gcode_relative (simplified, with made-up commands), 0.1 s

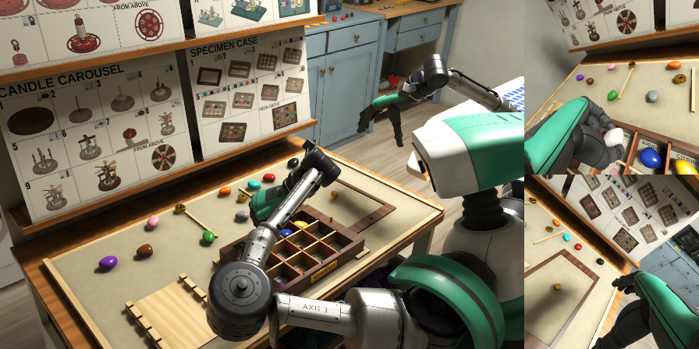R 498 -255 186, 2 1 -100, 100 1 2, 96, tips 15 -12 123, 21 106 124, 4 106 125, -13 107 122, -28 104 102. L 531 137 79, 13 -16 -98, -76 -65 0, 14, tips 15 -26 124, 15 -65 125, 7 -45 63, -10 -43 56, -22 -42 51. Base. Camera -51 763 709, 60 -62 -50, -72 -70 1

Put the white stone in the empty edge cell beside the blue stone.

T2 G91 G1 X0.0 Y0.0 Z0.0 A0.0 B0.0 C0.0 S0.4
T2 M100 (thumb) 0.0 1.1 0.0
T2 M100 (index) -0.1 -1.0 0.0
T2 M100 (middle) 0.1 0.0 1.3
T2 M100 (ring) 0.1 0.2 1.1
